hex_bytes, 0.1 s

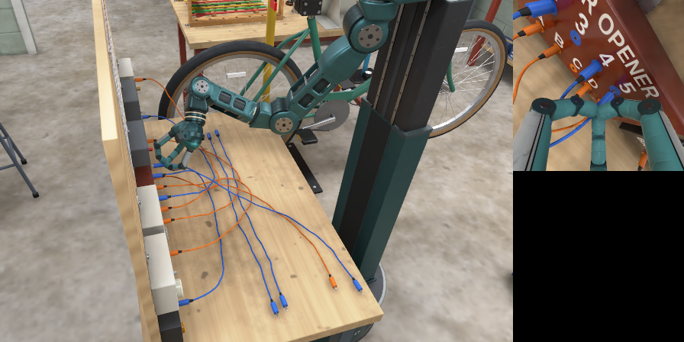R -234 816 939, -61 72 -32, -61 -18 77, 1, tips 0 -10 137, 5 3 134, -9 5 138. Base. Camera 938, 3 66 75, 100 -5 0

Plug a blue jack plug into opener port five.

82E812827800800800FFF8008008007F37F37F88067FA7F4800800800
